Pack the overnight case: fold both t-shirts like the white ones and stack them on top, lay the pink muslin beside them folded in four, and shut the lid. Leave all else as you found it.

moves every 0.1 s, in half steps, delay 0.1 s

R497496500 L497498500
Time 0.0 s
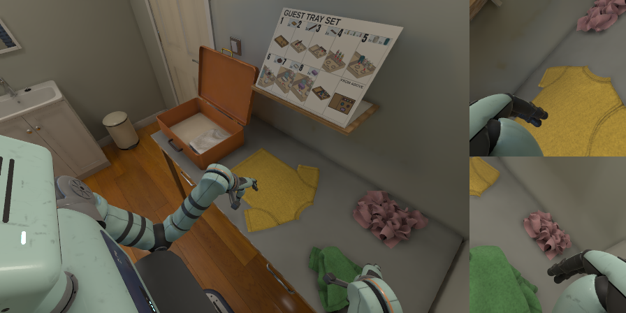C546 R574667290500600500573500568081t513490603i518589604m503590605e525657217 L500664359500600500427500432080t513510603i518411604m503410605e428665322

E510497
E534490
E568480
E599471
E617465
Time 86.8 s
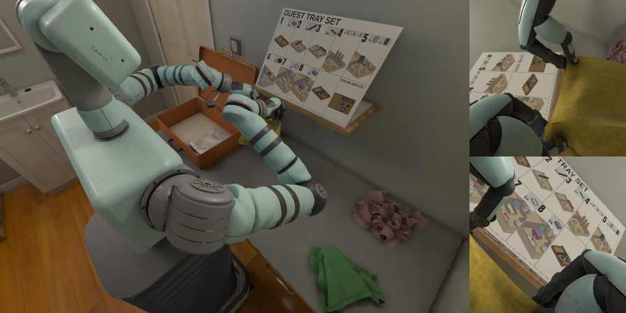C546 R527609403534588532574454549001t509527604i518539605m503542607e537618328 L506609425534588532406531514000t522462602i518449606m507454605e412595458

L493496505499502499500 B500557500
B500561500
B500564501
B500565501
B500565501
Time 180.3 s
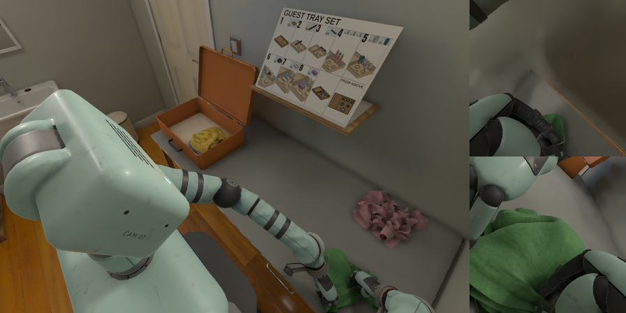C546 R585703295500600500476500597000t513537601i518547603m504548603e537663229 L558705289503600496440505580000t513465603i518453604m503454603e485637344

Rt505528482i499479489 Lt505468480i499521489m501509496
R499504499t505529482i499478489m500489496 Lt506468479i501522488m501508496
Lt506467479
Rt506529481m501489495 Lt505467478i499523487m500506497
R499502499t506530481i499477488 L497504497i499524487
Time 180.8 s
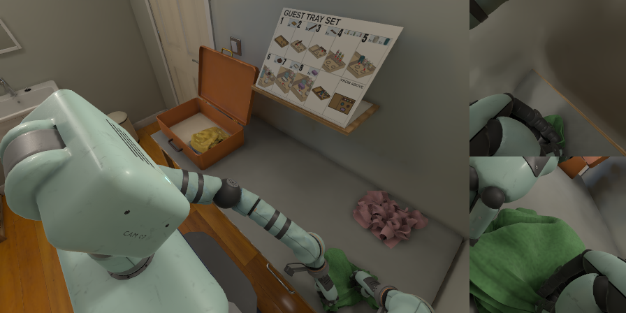C546 R585703295500600500476500597000t512537602i517547604m502547604e537663229 L558705290503600496440505579000t513463603i518452604m504462600e485637344

hold
R499504499m500489495 Lt505467478
hold
Rt506531480m501488494
hold
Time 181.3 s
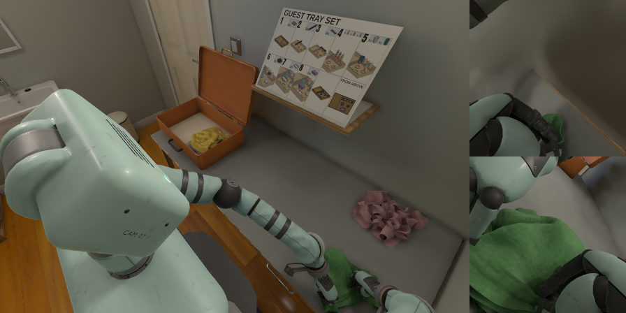C546 R585703295500600500476500597000t512537602i518546604m502546604e537663229 L558705289503600496440505579000t513463603i517452604m504463600e485637344

Ri498477487
hold
hold
hold
hold
hold
Ri497477487
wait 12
R497496497 L497496497501496501500
R497486497500502500500 L496490499501494501500e506486514
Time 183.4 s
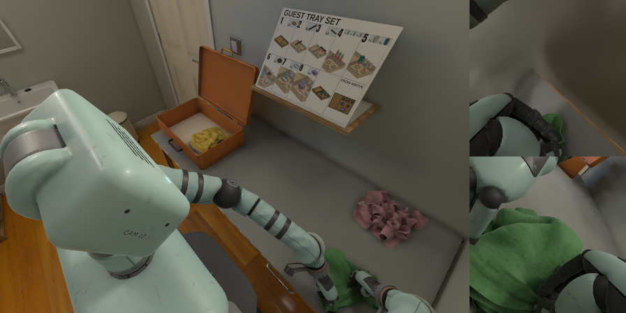C546 R585703295500600500476500597000t513537602i519546604m507546604e537663229 L558705289503600496440505579000t513463603i517452604m504463600e485637344

R499474499500506500500 L493480499501492499500i499525487
R499464499500508500500 L489472501501490499500
R497460500501510499500 L487470502500490500500t505472481m500503499
R496460502503512500500 L485474502500488500500i498528485
R497460500503516500500 L485474502500486500500
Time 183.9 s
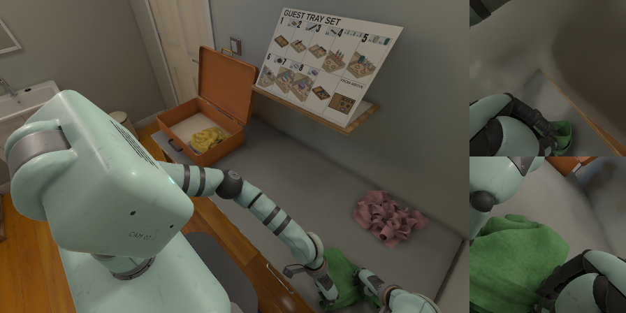C546 R586696295500600500481500598000t513538602i519546604m507546604e538663226 L557700289503600497433504574000t513455600i518450606m504464599e486633351

R500460500504520501500 L483476504499484499500e497486524
R501462501504522501500 L482478505499484499500i498528485e494490524
R500464503506520500500 L480478507500486500500
R500470503504516498500 L482482508500488500500
R500478503503510500500e497504506 L486488506500490500500
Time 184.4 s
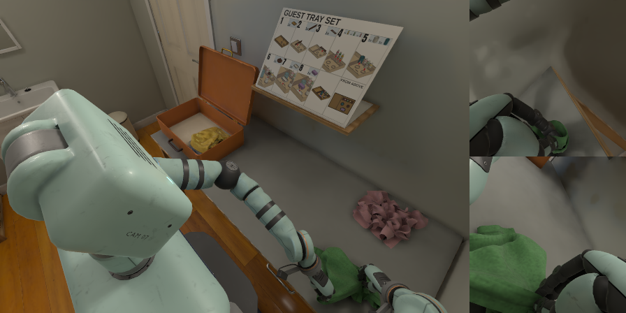C546 R586686295500600505501495600000t513538602i519546604m507546604e536663224 L552694291504600498423505563000t513455600i518450606m504465599e484631359

R499488501501506501500 L493492502
L497496500
hold
hold
hold
